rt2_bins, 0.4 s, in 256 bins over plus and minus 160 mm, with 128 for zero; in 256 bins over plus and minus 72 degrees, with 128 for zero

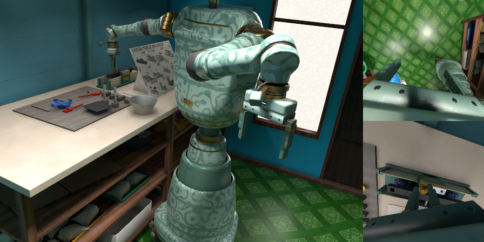R 59 -816 104, 0 0 -100, -64 -77 0, 22. L 410 555 269, 0 0 -100, 0 -100 0, 110. Base. Camera 1013 939 603, -61 -69 -39, -77 64 7

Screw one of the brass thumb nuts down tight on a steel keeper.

0 128 128 128 128 128 128 177 128 128 128 128 128 128 0 128 128 128
